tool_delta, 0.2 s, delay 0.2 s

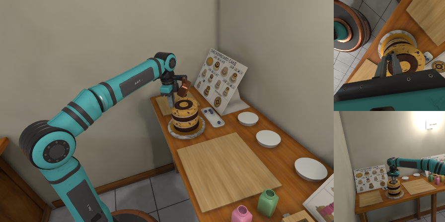R -57 524 827, 0 100 0, 38 0 92, 16. Base. Camera 702, -9 56 82, 99 16 0

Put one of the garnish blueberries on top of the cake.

R500500502500500500515 B500500500
